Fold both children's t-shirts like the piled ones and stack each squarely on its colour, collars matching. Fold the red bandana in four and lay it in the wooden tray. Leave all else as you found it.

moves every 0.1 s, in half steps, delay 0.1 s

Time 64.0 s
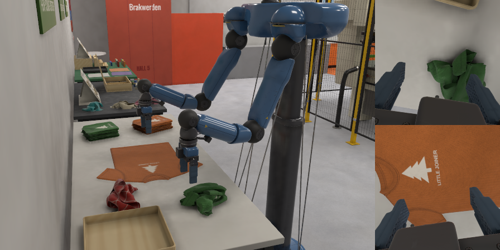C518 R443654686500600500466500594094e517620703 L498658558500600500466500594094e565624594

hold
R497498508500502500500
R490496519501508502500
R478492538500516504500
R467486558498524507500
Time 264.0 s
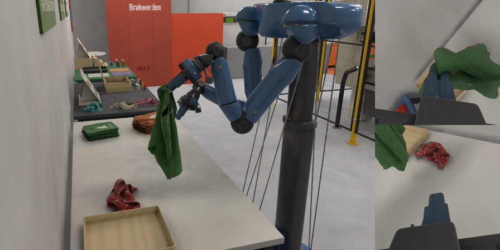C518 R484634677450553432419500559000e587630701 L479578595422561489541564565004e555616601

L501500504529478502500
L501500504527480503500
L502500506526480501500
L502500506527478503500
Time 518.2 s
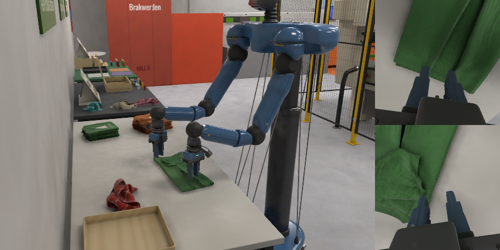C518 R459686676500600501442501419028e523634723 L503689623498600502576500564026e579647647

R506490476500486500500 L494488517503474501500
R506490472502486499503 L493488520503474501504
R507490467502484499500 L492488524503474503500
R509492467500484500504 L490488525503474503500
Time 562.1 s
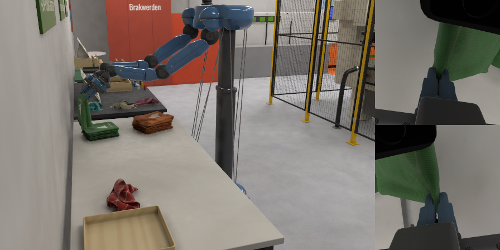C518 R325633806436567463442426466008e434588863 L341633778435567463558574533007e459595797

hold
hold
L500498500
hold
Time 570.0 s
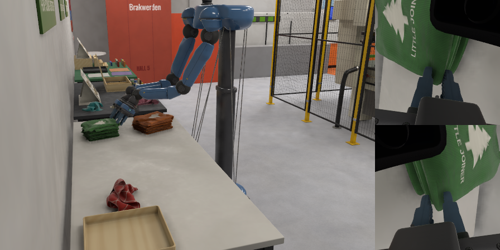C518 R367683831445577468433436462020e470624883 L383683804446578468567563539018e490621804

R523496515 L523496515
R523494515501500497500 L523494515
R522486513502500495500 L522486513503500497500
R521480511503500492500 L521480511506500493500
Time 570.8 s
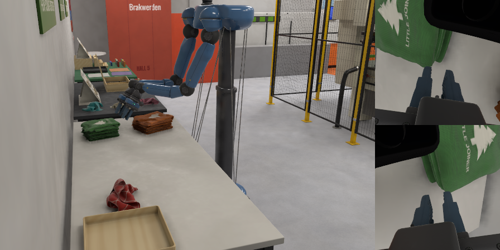C518 R375674836453584473427446458020e476626886 L391674809454584473573554542020e496624803

R484436491510500481500 L483436489511500483500
R475436486511500483505 L475436486509500484504
R472442483509500484500 L473442485507500484500
R472448483508500486500 L472450483508500486500
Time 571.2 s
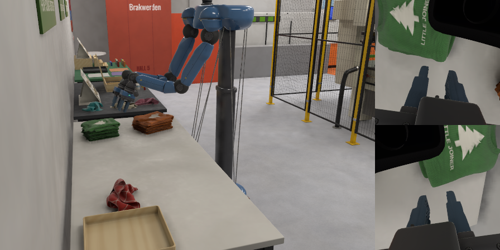C518 R371661834464591480421459455028e465621880 L387660806465591480579541546028e487619803

R475460486505500492500 L475462484505500492500
R480472488502500495500 L480472486502498495500
R491486493 L491486493
R497494499 L497494499
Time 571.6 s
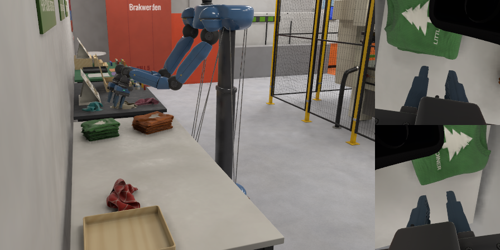C518 R366653831470594483418465454028e455614875 L382653803470594483581534547028e478613802

hold
hold
hold
hold
hold
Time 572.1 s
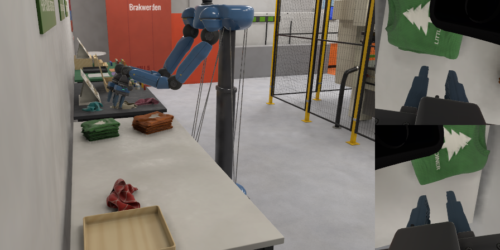C518 R366653831470594483418465454028e455614875 L382653803470594483581534547028e477613802

R500502500
hold
hold
hold
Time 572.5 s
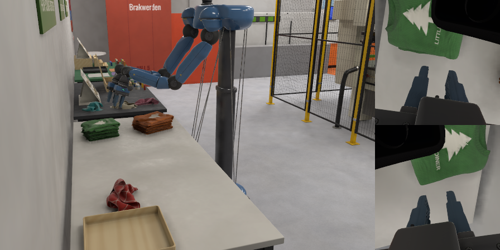C518 R366653831470594483418465454028e455614875 L382653803470594483581534547028e477613802

R514496508 L516498496502502499500
R530494516501504497503 L532496490502506499503
R553492527501508497500 L557492482501508497500
R576488535501510497500 L579488476500510496500
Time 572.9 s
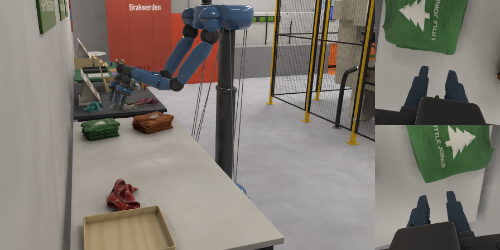C518 R370653834471594484417466455028e457616876 L387652802470594484583533545028e480615801

R588486543503510497500 L591488474500512496500
R591486546502512495504 L594488472501512497500
R593488546502512495500 L596488471500512496500
R590488545502512495500 L596490471502512495500
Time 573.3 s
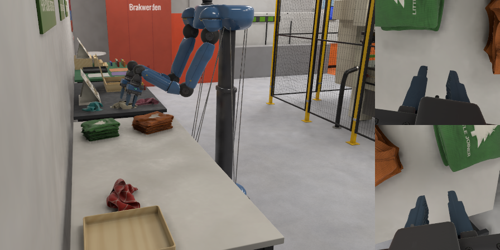C518 R389650843471595487413469462032e470624882 L407650796471595488587531538031e495623797

R590488545502512495500 L595490470502512495500
R590488545502512495500 L595488470500514496503
R588488545502512495500 L592488473500514496500
R580490542502512495500 L586490473500510496500
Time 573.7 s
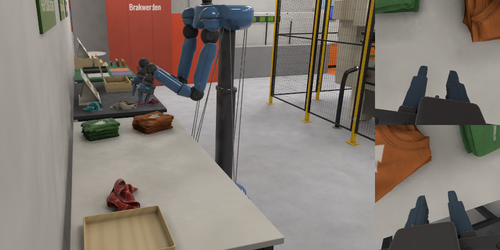C518 R409647853473596491409472470032e485629889 L427647790473596492591528529031e511629794

R561492530 L564492482500508496500
R538496520501504497500 L540496487500506496500
R517500511501504497500 L517500494
hold
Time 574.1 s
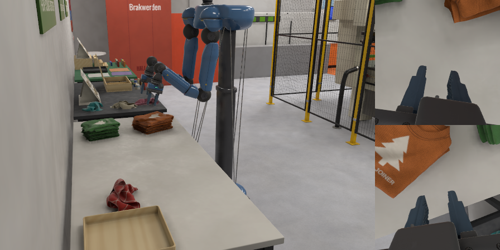C518 R421645859474596493407473474032e495631894 L440645786475597494593526524034e522631793

R497500499 L498500501
hold
hold
L502498499
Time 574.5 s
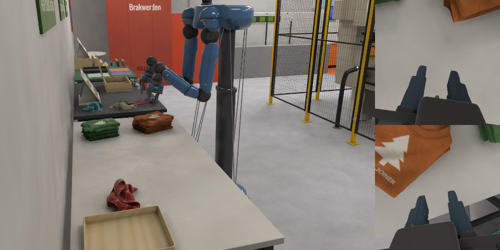C518 R420645859475597493407474475032e496631894 L440646786475597494594526524034e522631793

hold
hold
hold
hold
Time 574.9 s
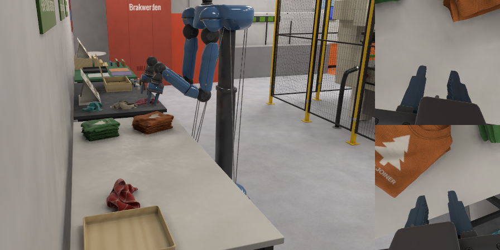C518 R420645859475597493407474475032e496631894 L440646786475597494594526524034e522631793

B500503500
B500508500
B500513500
B500517500
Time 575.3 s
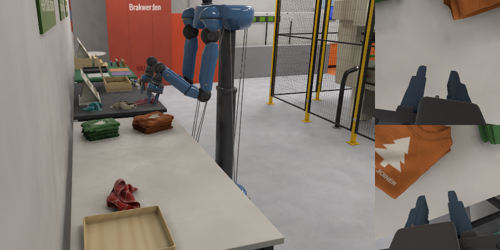C518 R421645858475597493407474475032e496631892 L440645784475597493594526524034e523631792

B500521500
B500525501
B500529501
B500532501
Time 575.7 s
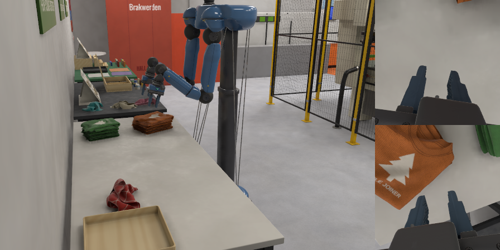C518 R423645847475597493407474475032e498631884 L443646774475597493593526525034e525631783

B500536500
B500539501
B500543501
B500546501
